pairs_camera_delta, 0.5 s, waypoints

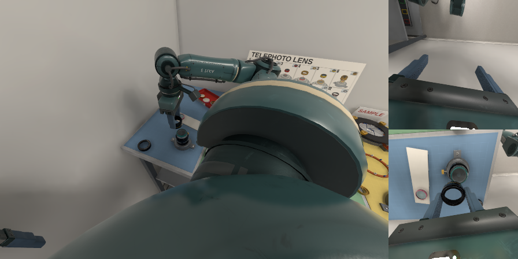R -73 -36 497, 0 68 74, -21 72 -66, 51. L -350 264 226, -1 69 73, -53 61 -58, 110. Base. Head -58 47. Camera 1304, 0 -68 -73

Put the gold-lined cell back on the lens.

R: position x=+24 y=+23 z=-13 rotation rx=-0.5 ry=-3.6 rz=-4.6 grip=-9 | L: position x=+0 y=+0 z=+0
